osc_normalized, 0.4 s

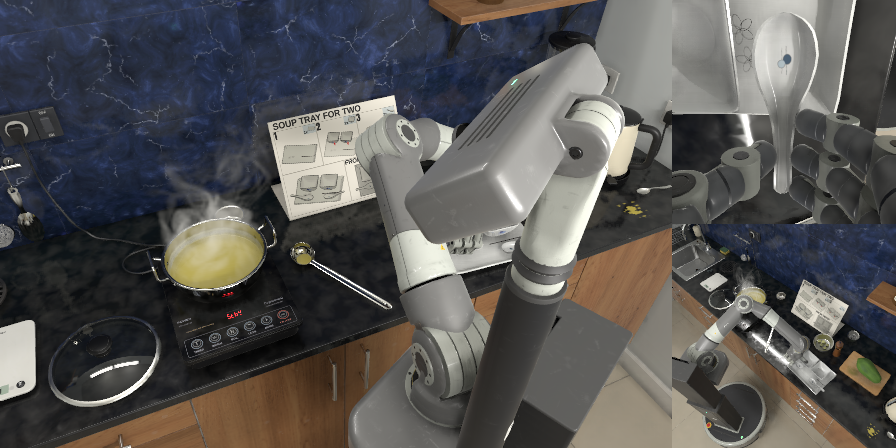R 331 -477 88, 14 22 -97, -84 54 0, 10, tips 0 -18 176, 30 17 178, 0 15 178, -30 16 179. Base. Camera -147 517 1086, 50 -56 -66, -75 -66 -1

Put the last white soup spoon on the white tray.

[0.002, 0.004, -0.114, 0.000, 0.000, 0.000, 1.00, 0.000, 0.000, 0.000, 0.000, 0.000, 0.000, 0.000, 0.000, 0.000, 0.000, 0.000, 0.000, 0.000, 0.000, 0.000]
